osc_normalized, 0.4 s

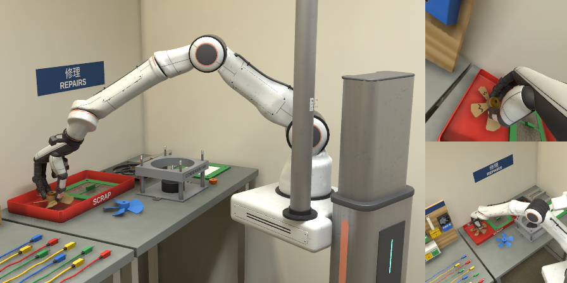R 645 519 53, 0 0 -100, 95 32 0, 26, tips 21 43 176, 34 90 178, 8 90 177, -14 61 79, -31 60 73. Base. Camera -953 1188 605, 75 -62 -23, -64 -77 0

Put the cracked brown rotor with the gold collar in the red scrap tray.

[0.003, 0.002, -0.084, 0.000, 0.000, 0.000, 0.84, 0.000, 0.000, 0.000, 0.000, 0.000, 0.000, 0.000, 0.000, 0.000, 0.000, 0.000, 0.000, 0.000, 0.000, 0.000, 0.000, 0.000, 0.000]
